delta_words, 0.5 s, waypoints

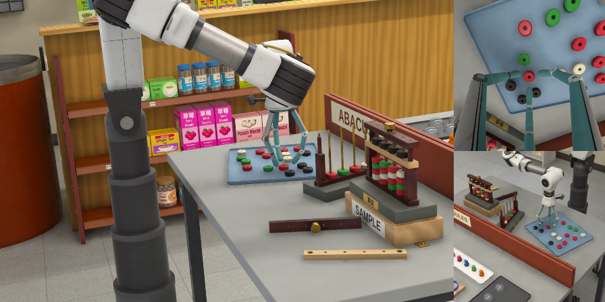R 111 586 1909, 0 100 0, 72 0 69, 42, tips 0 -28 200, 24 14 200, -24 14 199. Base. Camera 1468, -2 28 96, 100 8 0

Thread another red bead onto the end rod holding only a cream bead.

R left 1 down 16 tipaway 0 close 14t500508500i493496500m506497500 B500500500
